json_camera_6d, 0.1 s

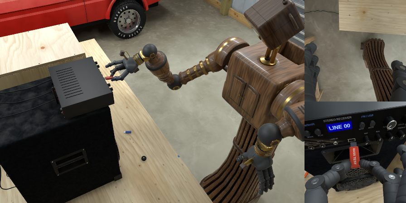R -204 -129 1388, -82 55 14, -32 -65 69, 11, tips 0 -15 144, 23 78 145, 0 13 145, -23 79 145. L 390 280 1037, 1 73 68, -46 -60 65, 126, tips 0 76 145, 23 -74 147, 0 -74 147, -23 -74 147. Camera 2270, -1 -73 -68
{"right": {"position": [-0.204, -0.129, 1.388], "rotation": [-0.468, -0.523, -0.713, -0.319, -0.652, 0.688], "gripper": 0.011, "thumb": [0.000, -0.015, 0.144], "index": [0.023, 0.078, 0.145], "middle": [0.000, 0.013, 0.145], "ring": [-0.023, 0.079, 0.145]}, "left": {"position": [0.390, 0.280, 1.037], "rotation": [-0.887, 0.319, -0.333, -0.461, -0.604, 0.650], "gripper": 0.126, "thumb": [0.000, 0.076, 0.145], "index": [0.023, -0.074, 0.147], "middle": [0.000, -0.074, 0.147], "ring": [-0.023, -0.074, 0.147]}}

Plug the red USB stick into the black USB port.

{"right": {"position": [-0.208, -0.127, 1.387], "rotation": [-0.469, -0.524, -0.711, -0.315, -0.653, 0.689], "gripper": 0.000, "thumb": [0.000, 0.011, 0.129], "index": [0.023, 0.078, 0.145], "middle": [0.000, -0.026, 0.120], "ring": [-0.023, 0.080, 0.145]}, "left": {"position": [0.390, 0.280, 1.037], "rotation": [-0.887, 0.319, -0.332, -0.461, -0.604, 0.650], "gripper": 0.126, "thumb": [0.000, 0.076, 0.145], "index": [0.023, -0.074, 0.147], "middle": [0.000, -0.074, 0.147], "ring": [-0.023, -0.074, 0.147]}}
